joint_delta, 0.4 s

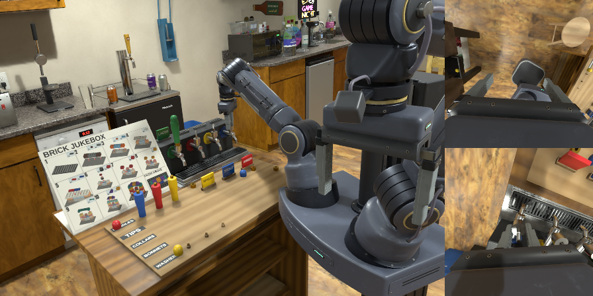R joints 69 41 -46 51 33 77 120, 71 -780 145, 0 0 -100, 69 72 0, 27. L joints -18 -5 -21 79 -22 104 17, 331 369 429, 0 0 -100, 42 -91 0, 110. Torso joints 515. Base. Camera 631 677 674, -31 -87 -38, -93 36 -8

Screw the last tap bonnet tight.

R500500501500498501492517 B500500500
